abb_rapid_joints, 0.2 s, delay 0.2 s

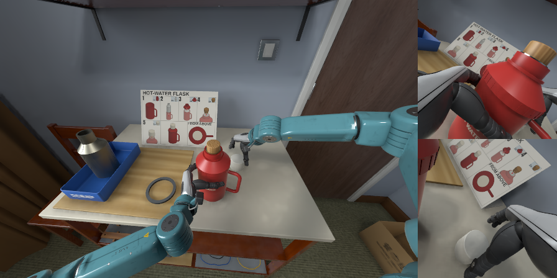R joints 110 63 -116 108 -123 45 -124, 560 -309 75, 1 1 -100, 100 9 1, 96, tips 15 -12 123, 22 106 124, 4 106 125. L joints 53 13 -82 109 -26 -62 152, 483 -140 110, 35 -90 -27, -93 -36 -1, 96, tips 16 19 120, 22 -97 127, 5 -96 127. Torso joints 244. Base. Head -20 37. Camera 176 -29 511, 75 -27 -61, -34 -94 0
T_ROB_R: MoveAbsJ [110.3,63.0,-116.4,107.5,-122.8,45.2,-124.0], vmax, fine, tool0;
T_ROB_R: g_MoveTo 96.0;
T_ROB_R: Set_thumb [15.0,-12.4,122.9];
T_ROB_R: Set_index [21.6,106.1,124.1];
T_ROB_R: Set_middle [3.6,106.4,124.9];
T_ROB_L: MoveAbsJ [52.9,12.6,-82.2,108.7,-25.9,-61.6,151.9], vmax, fine, tool0;
T_ROB_L: g_MoveTo 96.0;
T_ROB_L: Set_thumb [15.8,18.5,120.1];
T_ROB_L: Set_index [21.6,-97.1,126.7];
T_ROB_L: Set_middle [4.5,-96.2,126.6];
Set_torso [243.8];
Set_base [0.0,0.0,0.0];
Set_head [-19.8,37.4];

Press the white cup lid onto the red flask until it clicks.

T_ROB_R: MoveAbsJ [104.0,61.3,-116.7,104.9,-129.5,41.2,-119.5], vmax, fine, tool0;
T_ROB_R: g_MoveTo 71.8;
T_ROB_R: Set_thumb [15.2,6.3,124.0];
T_ROB_R: Set_index [21.4,88.5,125.3];
T_ROB_R: Set_middle [3.7,87.5,124.9];
T_ROB_L: MoveAbsJ [52.9,12.6,-82.2,108.7,-25.6,-61.6,151.9], vmax, fine, tool0;
T_ROB_L: g_MoveTo 85.7;
T_ROB_L: Set_thumb [12.9,3.5,123.1];
T_ROB_L: Set_index [19.8,-74.1,128.6];
T_ROB_L: Set_middle [4.3,-79.4,125.7];
Set_head [-19.7,37.5];
